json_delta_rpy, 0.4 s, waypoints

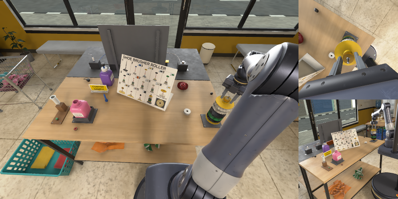R 465 -243 235, 0 1 -100, -70 -71 0, 39. Base. Head 2 50. Camera 18 156 733, 65 3 -76, 4 -100 0

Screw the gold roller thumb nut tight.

{"arm": {"position": {"x": 0.5, "y": -0.4, "z": -0.7}, "grip": 0.19}, "base": {"forward": 0.0, "left": -0.1, "turn_left": 0.0}}
